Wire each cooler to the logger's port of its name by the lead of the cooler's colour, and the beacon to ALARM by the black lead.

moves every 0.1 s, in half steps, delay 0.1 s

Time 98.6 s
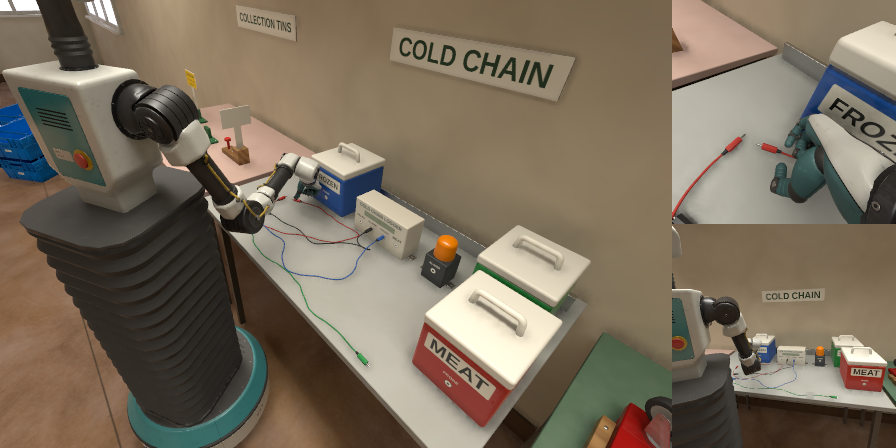C537 R473684541462592510543508590014t517526606i517568608m506543574r490540566l479539559e440641445

R497498512509488495500
hold
hold
hold
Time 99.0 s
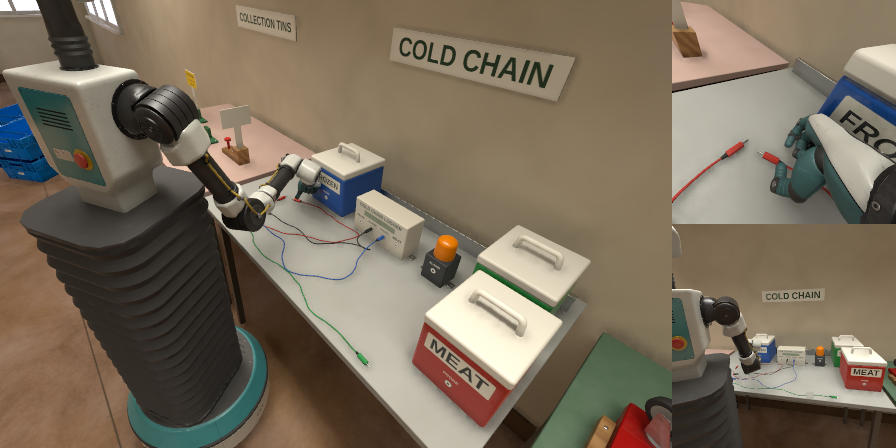C537 R472684544465593513534500594014t517526606i517568608m506543574r490540566l479539559e441641446

hold
hold
hold
R496496498
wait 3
R492516503500504500500
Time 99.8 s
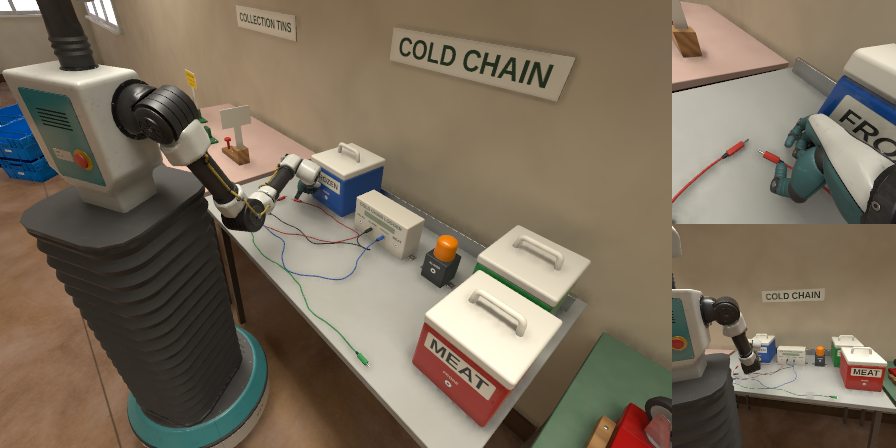C537 R472684544465593513534500594014t517526606i517568608m506543574r490540566l479539559e440641446

R487534505500506500500
R485540507500508500500
R487534505
R491528505500504500500
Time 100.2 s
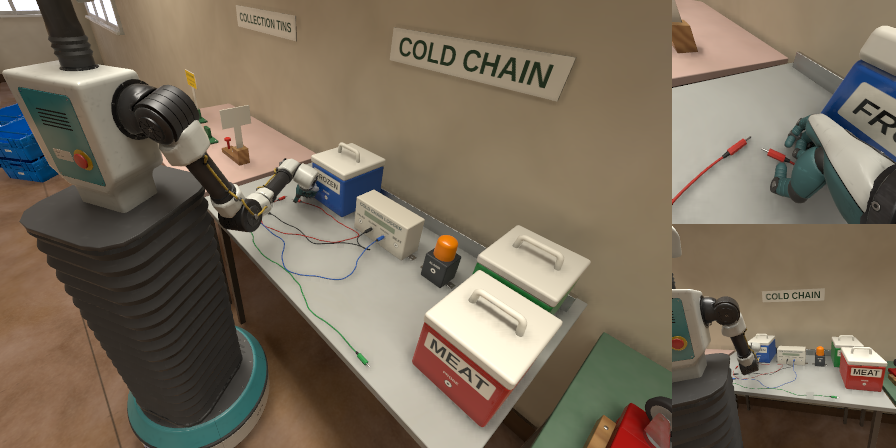C537 R471690545465593514538500593014t517526606i517568608m506543574r490540566l479539559e437642447

R496520501
R499512498
R499506498
R497502500
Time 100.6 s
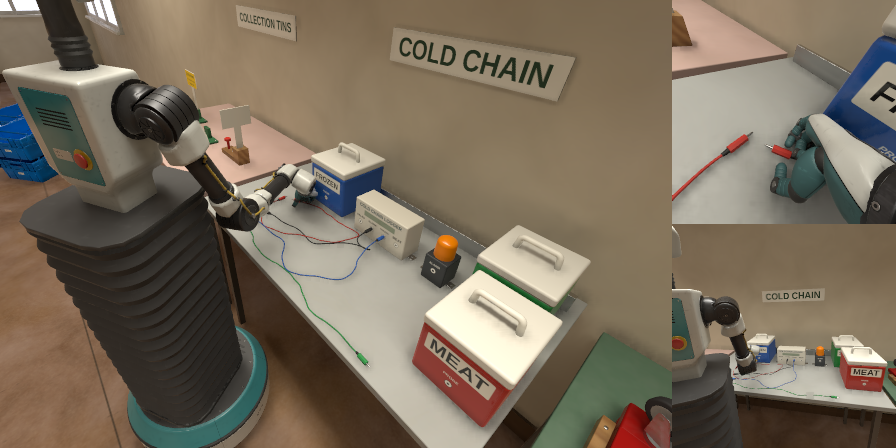C537 R470695546465593515539500592014t517526606i517568608m506543574r490540566l479539559e436642448

hold
hold
R498500501t500505500i500495500
R500500503
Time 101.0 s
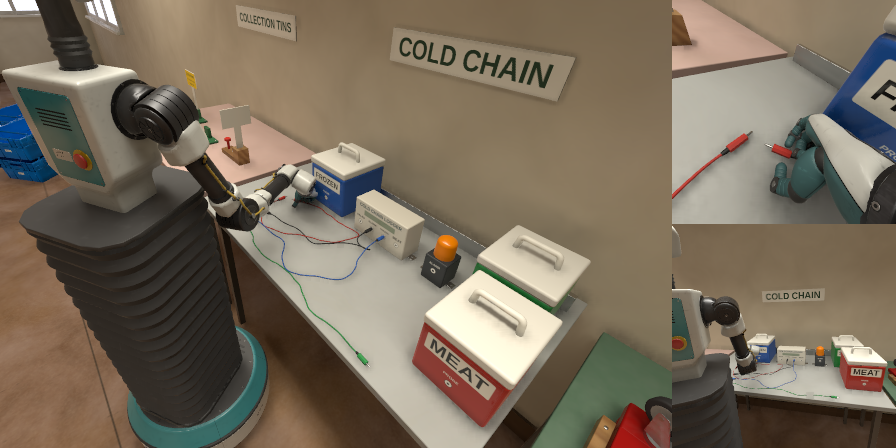C537 R470695546465593515539500592014t517526606i517568607m506543574r490540566l479539559e436642448

R501500504
R500500503i501495500
hold
R498498501t499497501i500496501
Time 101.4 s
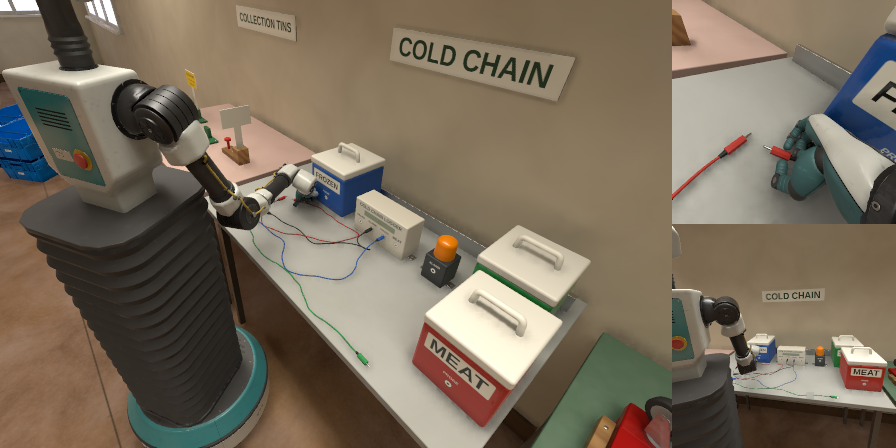C537 R470695546465593515539500592006t518531606i518562607m506543574r490540566l479539559e436641449

Ri500496500
Ri500495500
Rt500498500i501495500
Ri501495500
